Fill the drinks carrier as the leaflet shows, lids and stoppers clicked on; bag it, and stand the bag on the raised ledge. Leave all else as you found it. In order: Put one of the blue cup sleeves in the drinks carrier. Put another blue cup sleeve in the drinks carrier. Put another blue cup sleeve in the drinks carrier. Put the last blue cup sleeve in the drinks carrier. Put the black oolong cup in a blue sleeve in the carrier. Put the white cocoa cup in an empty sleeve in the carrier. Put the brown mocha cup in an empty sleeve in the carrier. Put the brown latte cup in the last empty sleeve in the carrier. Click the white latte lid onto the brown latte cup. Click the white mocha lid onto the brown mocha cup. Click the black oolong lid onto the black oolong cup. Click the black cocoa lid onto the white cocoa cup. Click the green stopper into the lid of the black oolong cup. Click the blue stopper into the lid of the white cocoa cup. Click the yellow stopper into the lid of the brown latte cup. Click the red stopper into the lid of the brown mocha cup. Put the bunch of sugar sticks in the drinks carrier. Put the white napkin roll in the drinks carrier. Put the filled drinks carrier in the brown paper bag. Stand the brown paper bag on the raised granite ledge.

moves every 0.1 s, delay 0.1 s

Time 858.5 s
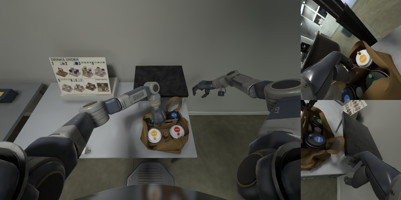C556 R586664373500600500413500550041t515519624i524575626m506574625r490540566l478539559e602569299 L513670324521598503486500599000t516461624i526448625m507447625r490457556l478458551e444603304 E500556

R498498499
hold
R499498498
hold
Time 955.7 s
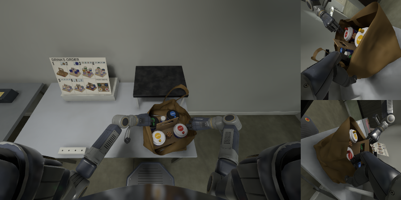C556 R570681322493590543401500486030t515523624i523568625m506569625r490540566l479539559e565630241 L492682330500590544400500500029t515477624i524433625m506432625r490460566l478461559e429629243 E500556

Rt500504500i500495500m500495500 Lt500497500i500505500m500504500
Rt500504500i500495500m500495500 Lt500497500i500505500m500504500
Rt500504500i500495500m500495500 Lt500497500i500505500m500504500
Rt500505500i500495500m500495500 Lt500496500i500505500m500504500
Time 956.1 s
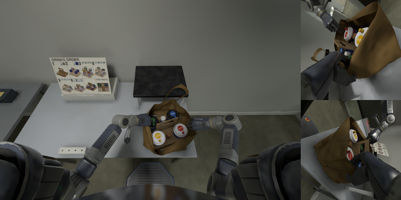C556 R570681322493590543401500486019t515528624i524562626m506562625r490540566l479539559e565630241 L492682330500590544400500500019t515473624i524440625m506437625r490460566l478461559e429629243 E500556

Rt500505500i500494500m500495500 Lt500496500i500505500m500505500
Rt500505500i500494500m500495500 Lt500496500i500506500m500505500
Rt500505500i500494500m500495500 Lt500496500i500506500m500505500
Rt500505500i500494500m500495500 Lt500496500i500507499m500505500
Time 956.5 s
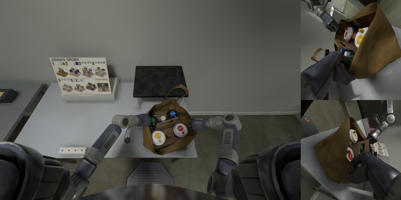C556 R570681322493590543401500486007t516534624i524555626m506556625r490540566l479539559e565630241 L492682330500590544400500500009t515469624i524445626m506443625r490460566l478461559e429629243 E500556

Rt500505500i500494499m500495500 Lt500495500i500507498m500505500
Rt500506500i500493498m500495500 Lt500495500m500505500
Rt500506500m500495500 Lt500494500m500505500
Rt500508499 Lt500494500m500505500
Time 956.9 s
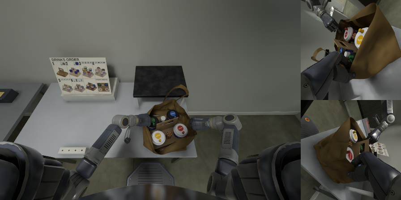C556 R570681322493590544401500486000t515537625i525550625m506550626r490540566l479539559e565630241 L492682330500590544400500500000t515465625i525451625m506450625r490460566l478461559e429629243 E500556

Ri499499500m500498499 Lt500493500
Rt502521492i496492497m499491495r500500498l500500499 Lt501489497i497504499m500504498
Rt504535483i494484493m498483490r500500497l500500497 Lt503472488i495512495m499512492r500500498l500500498
Rt506543475i493479489m497479486r500500497 Lt505460478i492520490m497519487r500500497l501500497
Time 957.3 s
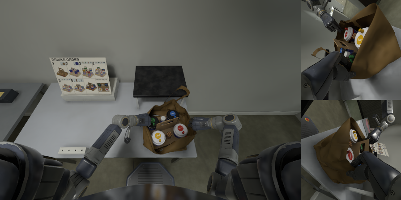C556 R570681322493590543401499486000t515539626i524549625m507549626r490540565l479539559e565630241 L492682330500590544400500500000t515463626i525449626m506452626r490460566l478461559e429629243 E500556

Rr500500497l501501497 Lt506458476i493522489m497520487r500500497
Rr500500497 Li493520490m498520487r500500497l501499497
Rr500500497l501501498 Lr500500497
Rr500500497l500500498 Li493519490r500500497l500500498
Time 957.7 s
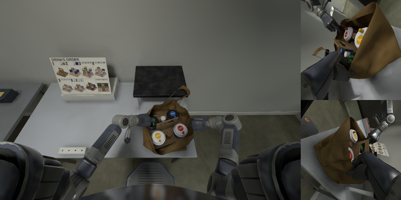C556 R570681322493590543401499486000t515540625i523549625m506549626r490540561l479540555e565630241 L492682330500590544400500500000t515461625i523452625m506452626r490460562l479460555e429629243 E500556

Rl500500498 Lr500500497l500500498
Rr500501497l500500498 Ll500499498
R499496499l500501498 L499494499r500499498l500499498
R499489499 L499487498t505462478r500499498
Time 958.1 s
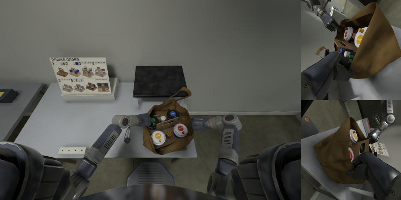C556 R570681322493590543401499486000t515540625i523549625m506549626r490541558l479540552e565630241 L492682330500590544400500500000t516460624i525452625m506453625r490460558l479460553e429629243 E500556

R499485499r500501499l500501499 L499483498l500499499
R498484498 L499481497r499499499l500499499
R498483498r500501499 L498481497
R499481498r499501499 L497481497r500499499
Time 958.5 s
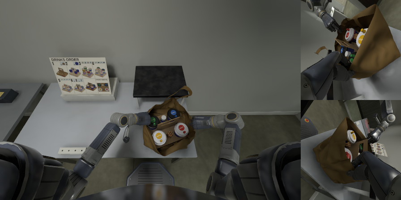C556 R570675322494590543401500486000t515540625i523549625m506549626r490542557l478542551e564630240 L491675329500590544400500500000t516458624i525451625m506454625r490459557l478458551e427629243 E500556

R498481498 L498481497r500498499
R498482498 L498480497e505501499
R499487498 L498484497
hold
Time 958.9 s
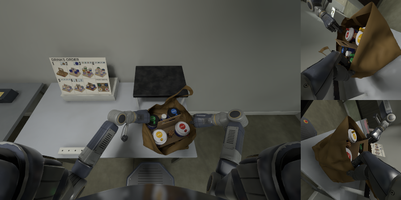C556 R569668322493590543401499486000t515540625i523548625m506549626r489542556l478542551e564630241 L491668329500590544400500500000t516457623i525451625m506455624r490457556l478458551e427628243 E500556

L499498498500500501500
hold
hold
R499497498
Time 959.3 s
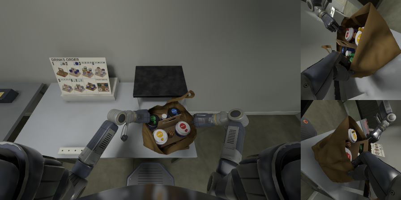C556 R569668322493590543401499486000t515540625i523548625m506549626r489542556l478542551e565630241 L491667329500590544400500500000t516457623i525451625m506455624r490457556l478458551e427629243 E500556

hold
hold
hold
R500498498501500500500
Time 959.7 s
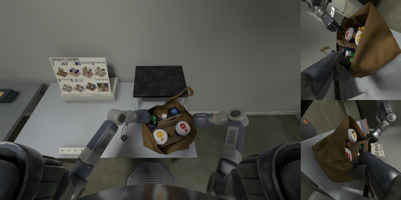C556 R569667322493590543401499486000t515540625i523548625m506549626r489542556l478542551e565630241 L491667329500590544400500500000t516457623i525451625m506455624r490457556l478458551e427629243 E500556

hold
hold
hold
hold
